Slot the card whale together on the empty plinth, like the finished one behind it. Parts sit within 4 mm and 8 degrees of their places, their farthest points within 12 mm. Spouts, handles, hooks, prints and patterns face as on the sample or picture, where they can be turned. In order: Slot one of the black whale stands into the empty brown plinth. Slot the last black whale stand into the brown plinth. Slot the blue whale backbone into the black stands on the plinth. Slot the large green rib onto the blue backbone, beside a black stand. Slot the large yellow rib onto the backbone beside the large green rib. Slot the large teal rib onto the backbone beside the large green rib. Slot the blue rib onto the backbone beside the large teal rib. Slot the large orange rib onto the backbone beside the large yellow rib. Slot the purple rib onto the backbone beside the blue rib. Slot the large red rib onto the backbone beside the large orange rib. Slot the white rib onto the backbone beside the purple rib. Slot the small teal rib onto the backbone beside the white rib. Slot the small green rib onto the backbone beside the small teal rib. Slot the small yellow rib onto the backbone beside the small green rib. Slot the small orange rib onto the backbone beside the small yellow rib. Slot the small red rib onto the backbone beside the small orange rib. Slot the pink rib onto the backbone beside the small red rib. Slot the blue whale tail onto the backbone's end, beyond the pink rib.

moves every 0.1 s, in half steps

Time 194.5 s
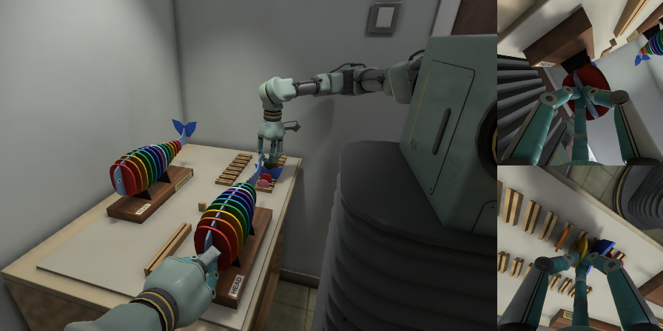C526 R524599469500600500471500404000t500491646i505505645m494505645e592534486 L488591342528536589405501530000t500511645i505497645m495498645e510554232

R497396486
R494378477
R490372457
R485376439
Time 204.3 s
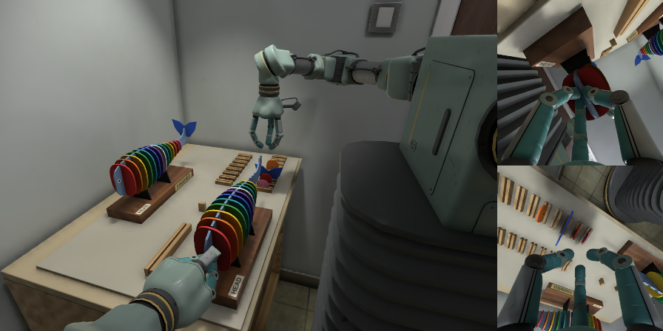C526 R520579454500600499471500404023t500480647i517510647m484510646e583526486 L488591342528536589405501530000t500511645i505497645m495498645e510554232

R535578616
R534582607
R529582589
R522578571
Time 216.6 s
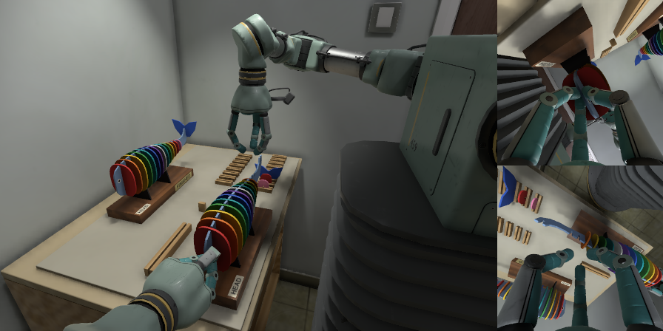C526 R506563406500600500471500404024t500480647i517510647m483510646e545512467 L488591341528536589405501530000t500512645i505497645m495498645e510554232

R540514638e607534574
R541532639e611546568 Le498502503
R540548633e609556559 Le497502505
R538566627
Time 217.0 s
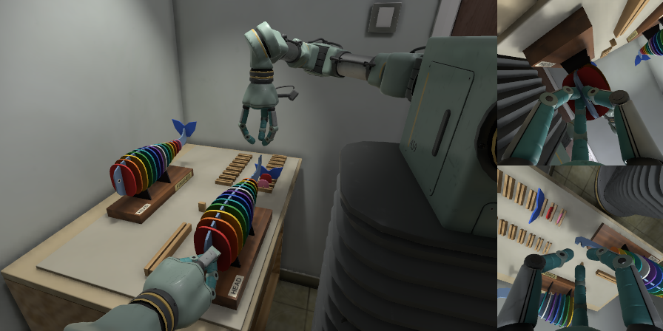C526 R513566430500600500471500404024t500480647i517510647m483510646e563518479 L488591342528536589405501530000t500512645i505497645m495498645e510554232

R535584613
R529600599
R524616579
R519624561
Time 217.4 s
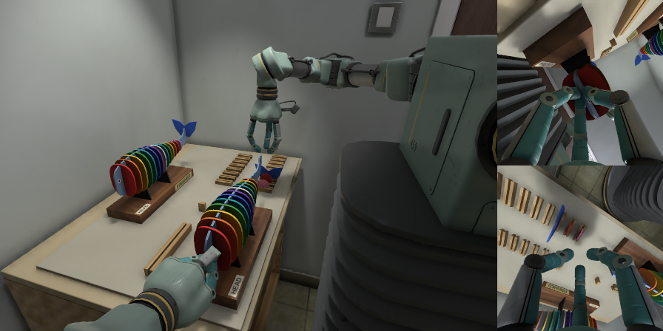C526 R518581447500600500471500404024t500480647i517510647m483510646e578529484 L488591342528536589405501530000t500512645i505497645m495498645e510554232

R514620541
R509608526
R505586513
R504566505
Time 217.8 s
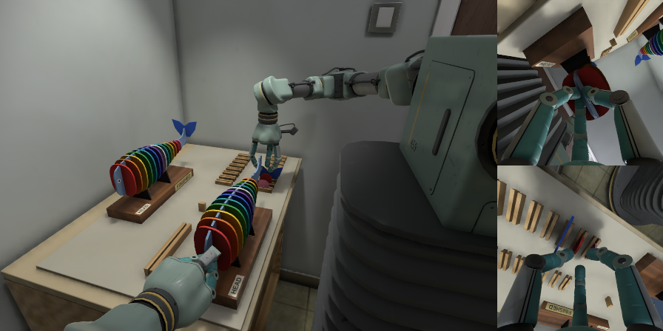C526 R519600453500600500471500404024t500480647i517510647m483510646e583538484 L488591342528536589405501530000t500511645i505497645m495498645e510554232

R503542499
R501524498
R501510498
hold
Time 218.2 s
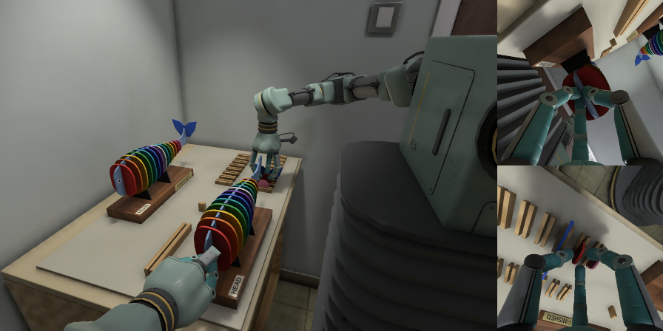C526 R519606453500600500471500404024t500480647i517510647m483510646e583541483 L488591342528536589405501530000t500511645i505497645m495498645e510554232

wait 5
R502498497
hold
hold
hold
Rt500504500i496498500m503498500
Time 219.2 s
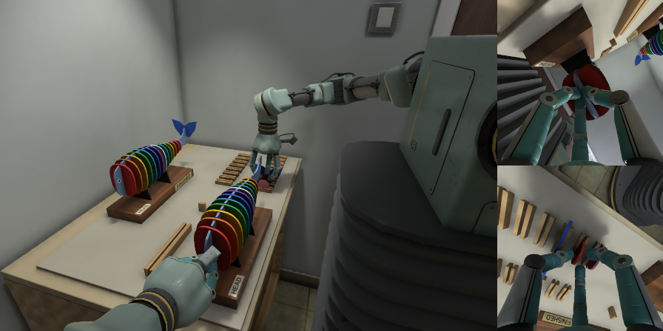C526 R519606453500600500471500404024t500480647i517510647m483510646e583541483 L488591342528536589405501530000t500511645i505497645m495498645e510554232

Rt500505500i495497500m504498500
Rt500505500
Rt500505500i495497500m504498500
Rt500505500i495497500m504498500
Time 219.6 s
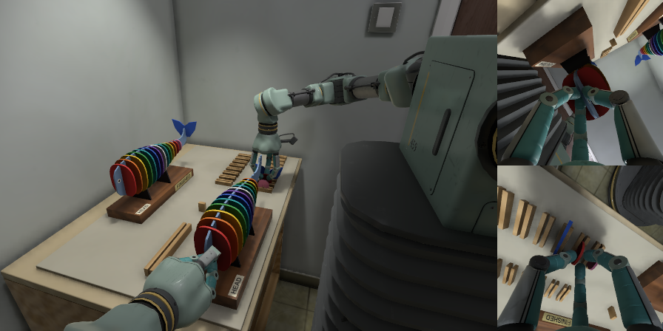C526 R519606453500600500471500404013t500486647i513507647m487508646e583541483 L488591342528536589405501530000t500511645i505497645m495498645e510554232

Rt500505500i495497500m504498500
Rt500501500i495497500m504498500
Rt500500499i494497499m504497500
Ri494496499m504497500
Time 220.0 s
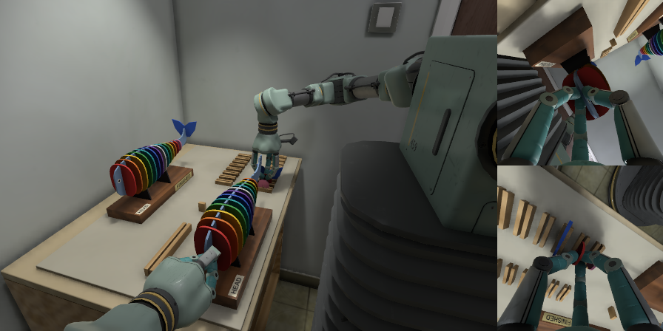C526 R519606453500600500471500404006t500487647i508505648m491506647e583541483 L488591342528536589405501530000t500511645i505497645m495498645e510554232

Ri496497499m505497500
Rt500505498i494496496m505497497
Rt500514493i484490488m516491489
Rt500522487i474485478m524486479
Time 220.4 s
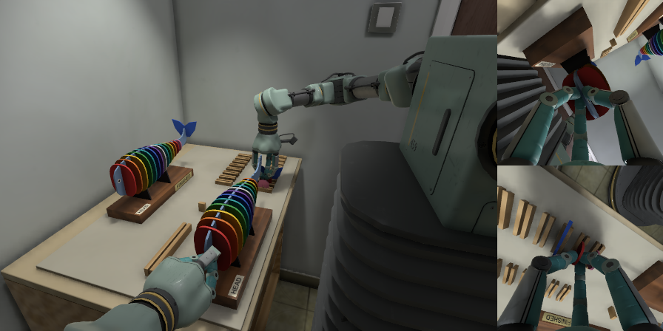C526 R519606453500600500471500404002t500487647i506504647m493504647e583541483 L488591342528536589405501530000t500511645i505497645m495498645e510554232

Rt500523485i472484475m527485476
R501494498t500522486m526485477
R501480498i473484476m526485478
R501460498
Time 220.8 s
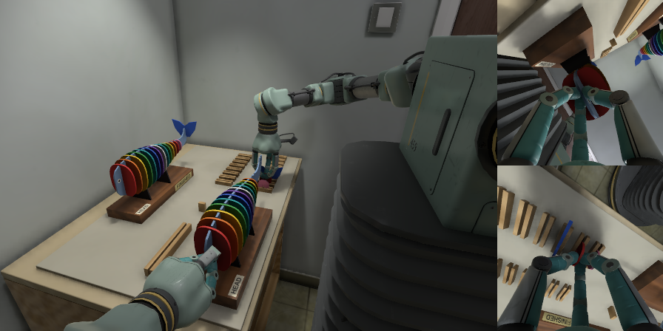C526 R519605453500600500471500404000t500489646i504503646m494503646e583541483 L488591342528536589405501530000t500511645i505497645m495498645e510554232

R501432498
R501404496
R500382490
R497366483
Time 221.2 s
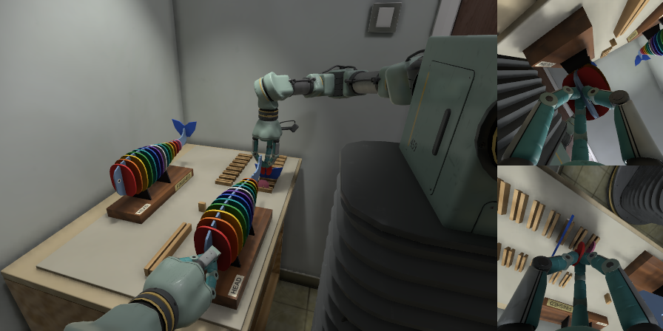C526 R519593452500600500471500404000t500489646i504503646m494503646e582535485 L488591342528536589405501530000t500512645i505497645m495498645e510554232

R493360471
R489362459
R486376438
R480392419
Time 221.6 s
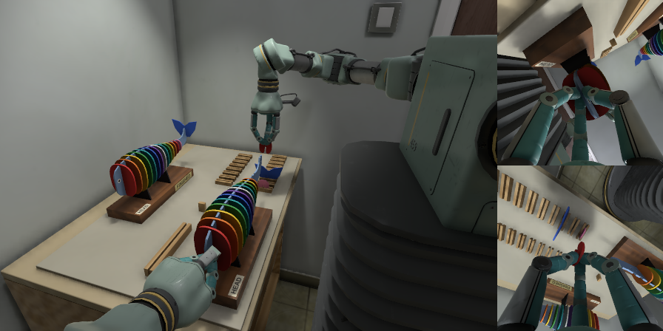C526 R517571447500600500471500404000t500489646i504503646m494503646e576523484 L488591342528536589405501530000t500511645i505497645m495498645e510554232

R474422398
R468450382
R467480369e388476444
R465500366e387490438
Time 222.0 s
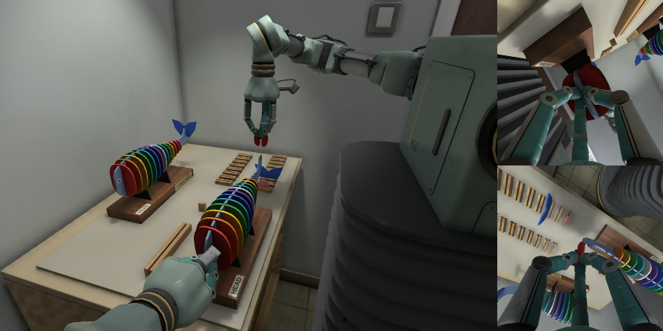C526 R512561430500600500471500404000t500489646i504503646m494503646e562515478 L488591342528536589405501530000t500511645i505497645m495498645e510554232

R468516372e392506434
R472526387
R479536416
R489540444
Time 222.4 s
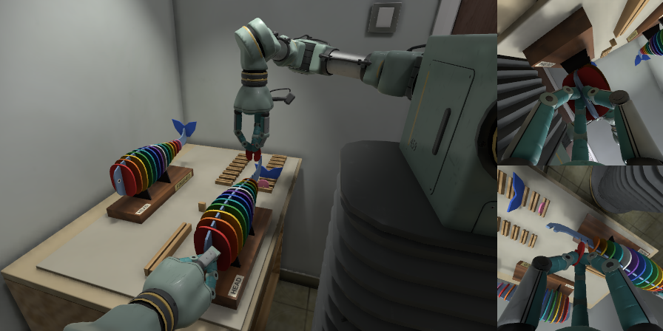C526 R507565411500600501471501404000t500489646i504503646m494503646e546515468 L488591342528536589405501530000t500512645i505497645m495498645e510554232

R495532472
R500522490
R501510498
hold
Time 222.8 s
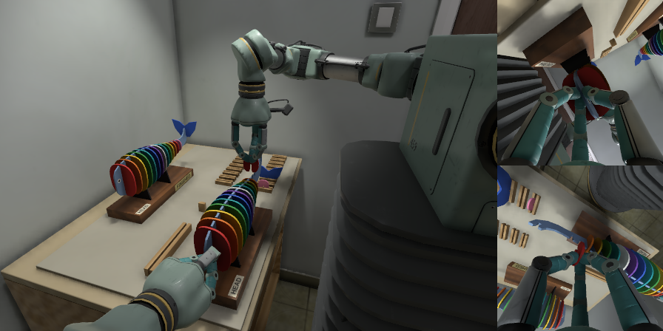C526 R506570407500600500471500404000t500489646i504503646m494503646e543519466 L488591342528536589405501530000t500512645i505497645m495498645e510554232

hold
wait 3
R503500502
hold
hold
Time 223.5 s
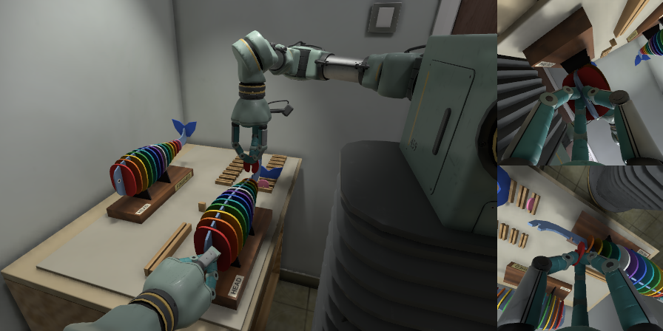C526 R506570407500600500471500404000t500489646i504503646m494503646e543519467 L488591341528536589405501530000t500511645i505497645m495498645e510554232

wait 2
R503498499498500499500
R504500498494500498500
R504504498492498497500
R504508498
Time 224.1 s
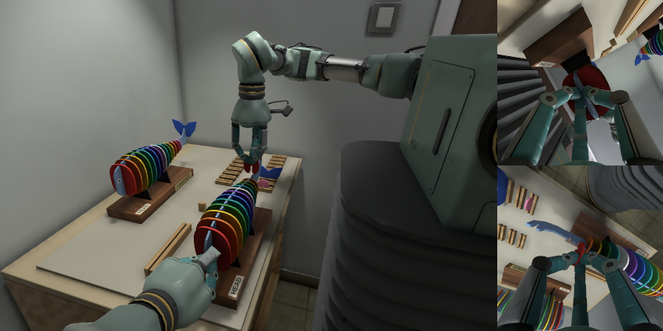C526 R506570407501600498471498404000t500489646i504503646m494503646e544520467 L488591341528536589405501530000t500511645i505497645m495498645e510554232

R503510499
R503512499
R502512501
R502512501
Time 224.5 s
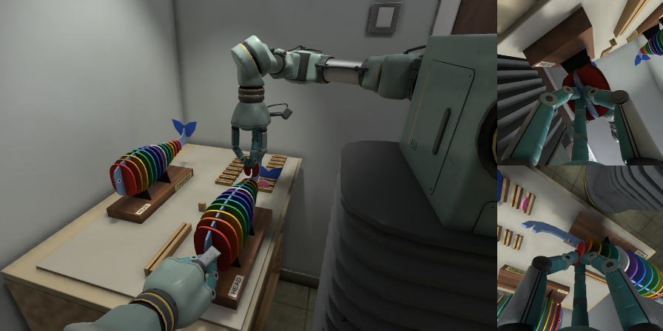C526 R506572407501600497472497404000t500489646i504503646m494503646e544522467 L488591342528536589405501530000t500511645i505497645m495498645e510554232

R502512501
R503512499
R504514501
R504516501
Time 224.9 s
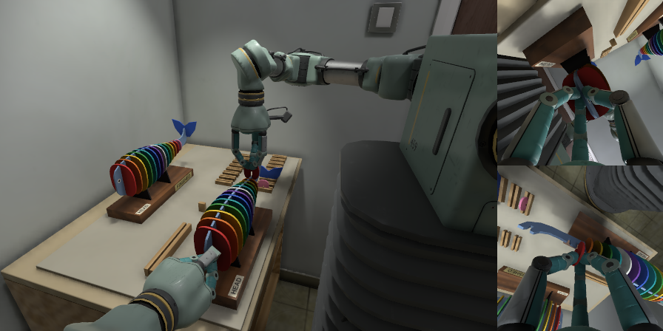C526 R506574407501600497472497404000t500489645i504503646m494503646e544524467 L488591342528536589405501530000t500512645i505497645m495498645e510554232

R504516501
R503516499
R503516499
R502516501
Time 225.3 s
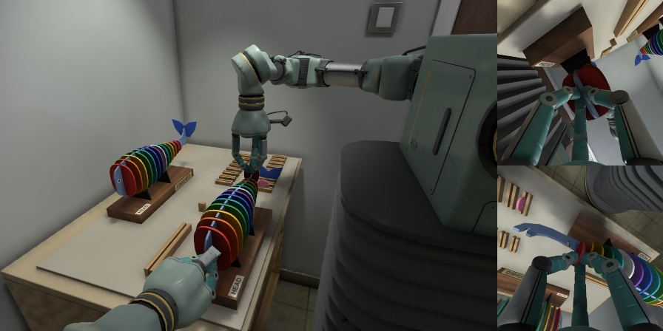C526 R507577407501600497472497404000t500489645i504503646m494503646e544525467 L488591342528536589405501530000t500512645i505497645m495498645e510554232

R503516502
R504516501
R504514501
hold
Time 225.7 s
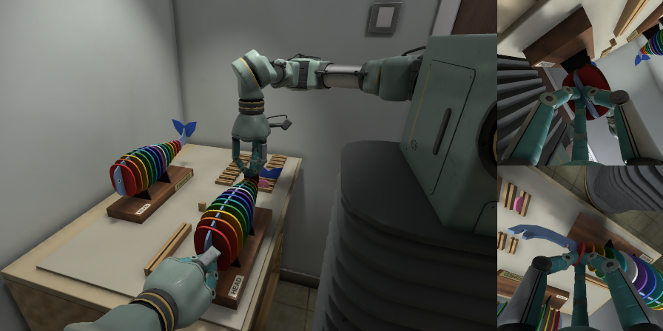C526 R507579407501600497472497404000t500489645i504503646m494503646e544527467 L488591342528536589405501530000t500512645i505497645m495498645e510554232

hold
hold
R502500501t500517491i479487484m520488485
R502498501t500506497i492495495m507496495
Rt500499500i501500500m499500500
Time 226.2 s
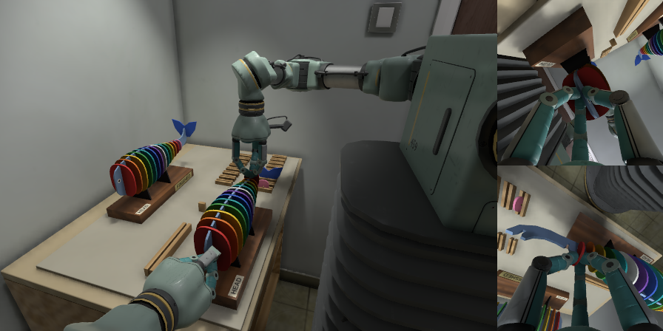C526 R507580407501600497472497404000t500489646i505503646m494503646e544528467 L488591342528536589405501530000t500512645i505497645m495498645e510554232

R503496499t500498500i502501500m499501500
R502488497502500501500t500497500i503501500m498501500
R502480494t500497500i504502500m497502500e492492494
R500472490503502502500t500491500i510505500m492505500e487482491
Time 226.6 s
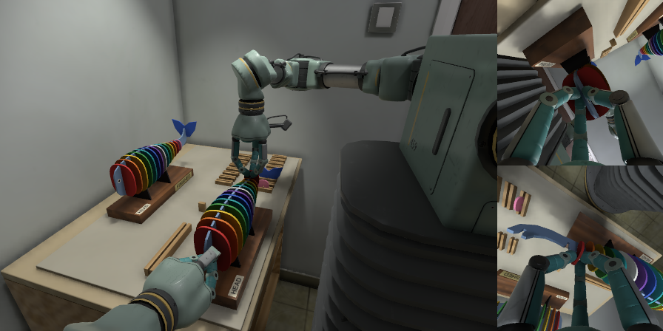C526 R507579407501600497472498404006t500485646i507505646m492505646e544527467 L488591342528536589405501530000t500511645i505497645m495498645e510554232

R497472486503502502500m492505500e483484486
R498478482503502502500t500496500
R498488482503500502500t500502500
R499502487
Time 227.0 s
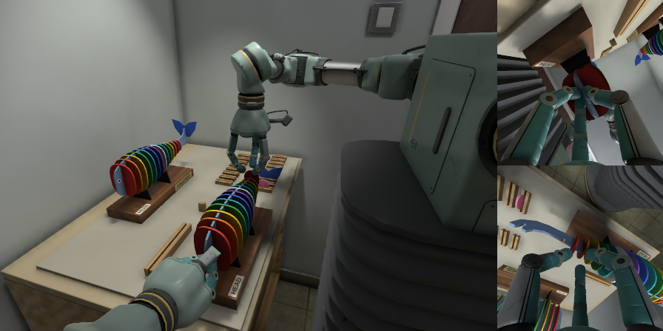C526 R506575404500600499471499404023t500479646i516509647m484510646e541524465 L488591342528536589405501530000t500511645i505497645m495498645e510553232

R500516493t500502500
R502524497
R501528498
R503526499t500499501
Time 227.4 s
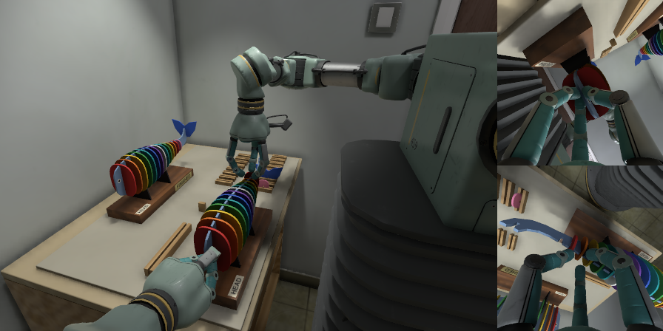C526 R506578403500600500471500404022t500481646i517510647m483510646e540526464 L488591341528536589405501530000t500512645i505497645m495498645e510553232

R503524499500500500500
hold
R502504501
R503482499
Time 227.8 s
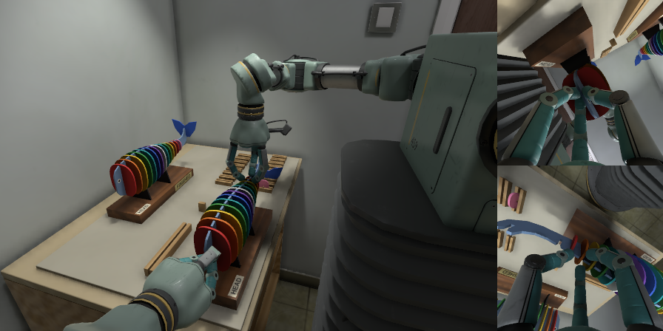C526 R506581403500600500471500404023t500480646i517510647m483510646e540528464 L488591341528536589405501530000t500511645i505497645m495498645e510553232

R502456501
R504420505
R505396513e507420507
R511398529e520428516
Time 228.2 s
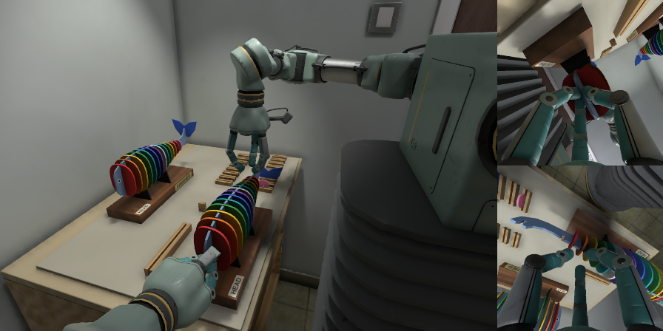C526 R506571404500600500471500404023t500480647i517510647m483510646e541519464 L488591342528536589405501530000t500512645i505497645m495498645e510553232

R515418549e535446526
R523456576e556482542
R528492598
R534524617
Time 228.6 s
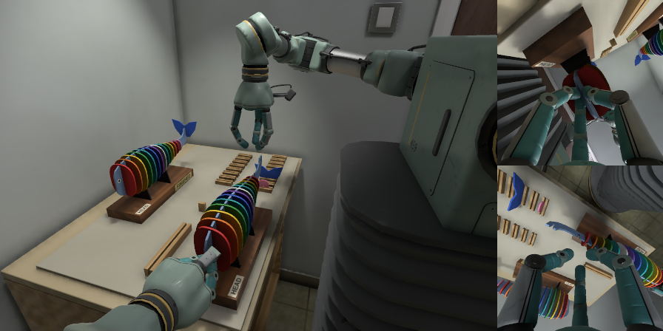C526 R508562413500600500471500404023t500480647i517510647m483510646e549514470 L488591341528536589405501530000t500511645i505497645m495498645e510554232

R536542626
R534554624
R531566615
R527586596
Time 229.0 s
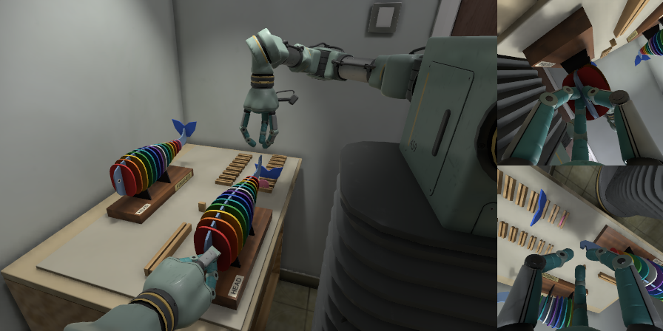C526 R513570433500600499471499404023t500480647i517510647m483510646e565522480 L488591342528536589405501530000t500512645i505497645m495498645e510554232

R523606576
R517622553e548584508
R513628535e534586499
R508622520
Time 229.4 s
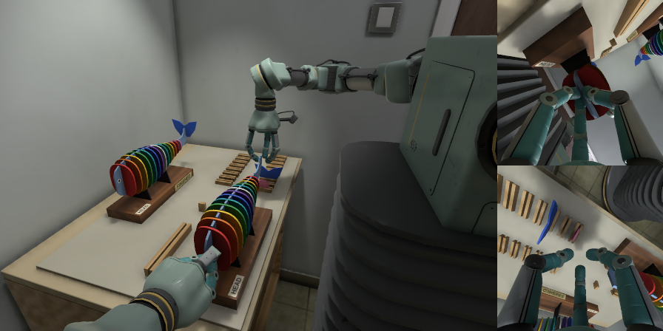C526 R516585443500600499471499404023t500480647i517510647m483510646e575534483 L488591342528536589405501530000t500511645i505497645m495498645e510554232

R507608512502502501500
R504584505
R503564502
R502540501
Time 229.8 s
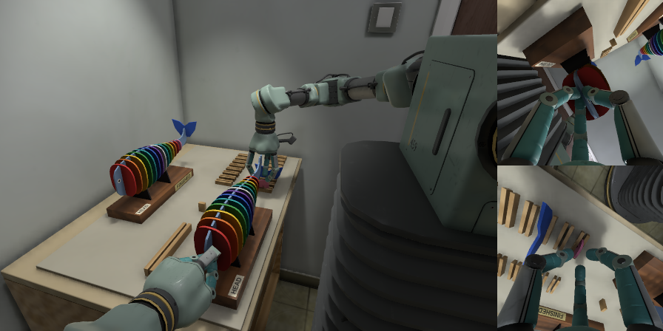C526 R517604445500600500471500404023t500480647i517510647m483510646e577543482 L488591342528536589405501530000t500512645i505497645m495498645e510554232

R503524499
R501510498
hold
hold
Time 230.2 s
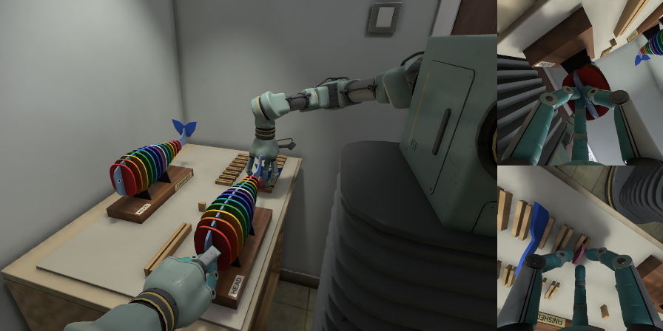C526 R517607445500600500471500404023t500480647i517510647m483510646e578545481 L488591342528536589405501530000t500512645i505497645m495498645e510554232

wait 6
Rt500506500i496498500m503498501
hold
Rt500506499i496497500m504498500
Rt500506500i495497500m505497500
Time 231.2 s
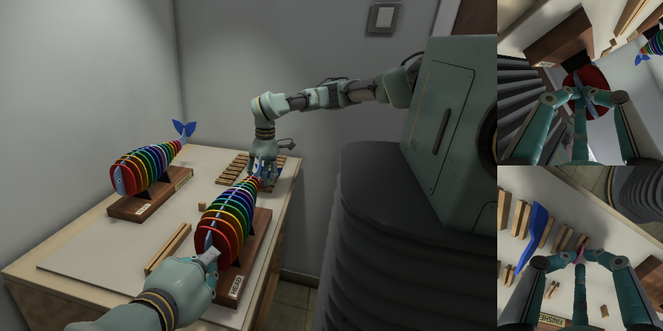C526 R517607445500600500471500404016t500485647i514508647m485509647e578545481 L488591342528536589405501530000t500511645i505497645m495498645e510554232

Rt500505500m505497500
Rt500505500i495497500m505497500
Rt500500499m505497499
Ri500500499m506496499
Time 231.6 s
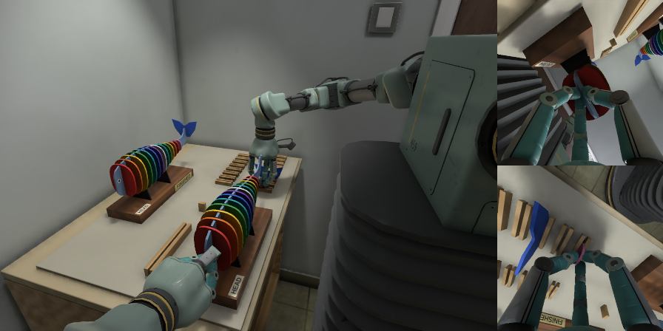C526 R517607445500600500471500404007t500489648i510506647m490506647e578545481 L488591342528536589405501530000t500512645i505497645m495498645e510554232

hold
Rt500507498i493496497m505496497
Rt500516492i482489489m514491489
Rt500523487i474484481m523486480
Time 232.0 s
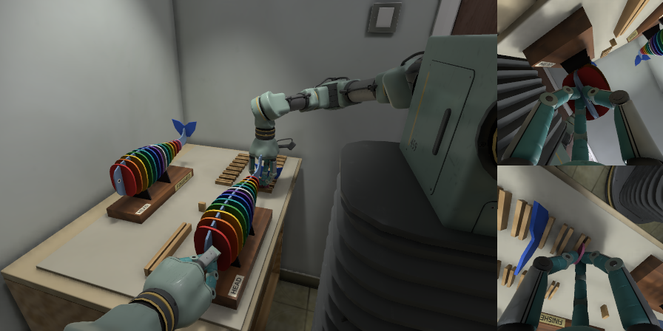C526 R517607445500600500471500404003t500488647i507505646m494504647e578545481 L488591342528536589405501530000t500511645i505497645m495498645e510554232

R501490498t500524485i474484478m525484478
R501474498m525484477
R501450498m525485478
R502426497
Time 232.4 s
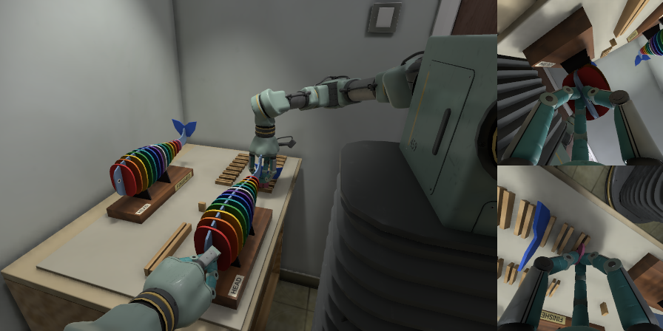C526 R517604445500600500471500404000t500490646i505504645m495504646e577543481 L488591342528536589405501530000t500511645i505497645m495498645e510554232

R502402494
R500384493
R499370487
R496366481
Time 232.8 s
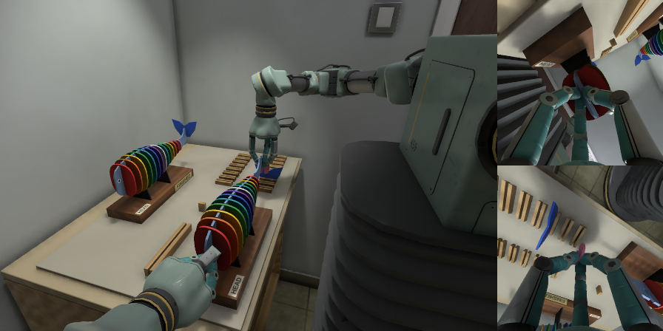C526 R517588444499600500471500404000t500490646i505504645m495504646e576534483 L488591342528536589405501530000t500511645i505497645m495498645e510554232

R494368469
R491376456
R487392441
R483416426
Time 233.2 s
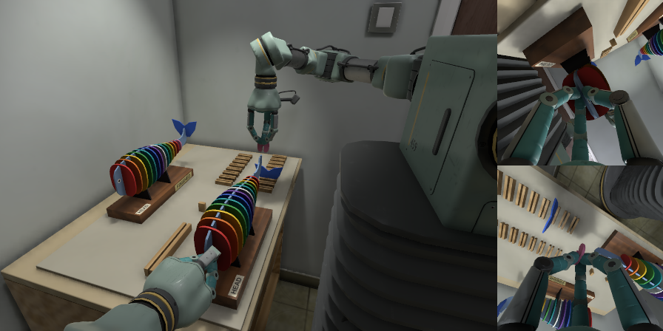C526 R515568438499600500471500404000t500490646i505504645m495504646e569521482 L488591342528536589405501530000t500512645i505497645m495498645e510554232

R478448408
R473478393e407482452
R473508390e404502445
R476530399
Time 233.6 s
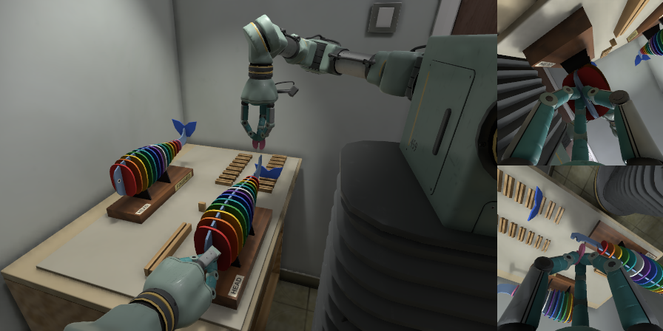C526 R511562423500600500471500404000t500490646i505504645m495504646e556515475 L488591342528536589405501530000t500511645i505497645m495498645e510554232

R482546423
R491550453
R497542476
R500530493
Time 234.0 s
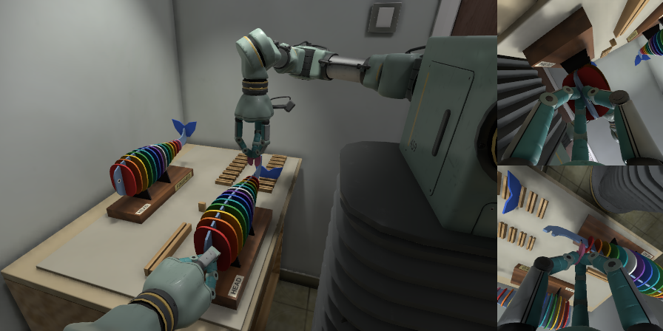C526 R508570413500600501471501404000t500490646i505504645m495504646e548520470 L488591342528536589405501530000t500511645i505497645m495498645e510554232

R502516497
R503508499
hold
hold
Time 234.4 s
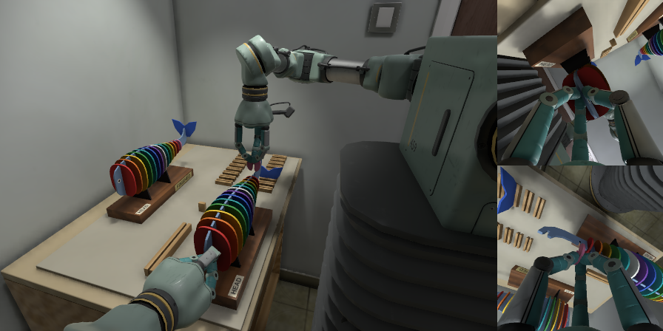C526 R508572412500600500471500404000t500490646i505504645m495504646e547522470 L488591342528536589405501530000t500512645i505497645m495498645e510554232

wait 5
R503498502
hold
hold
hold
R503498499500498500500
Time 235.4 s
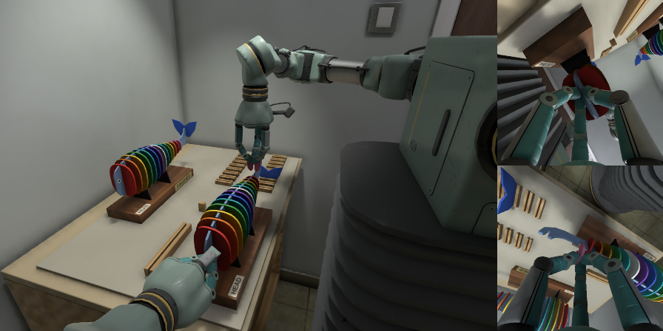C526 R508572412500600500471500404000t500490646i505504645m495504646e548522470 L488591342528536589405501530000t500511645i505497645m495498645e510554232

R501500498501498498500
R501502498499496497500
R501506498
R503510499
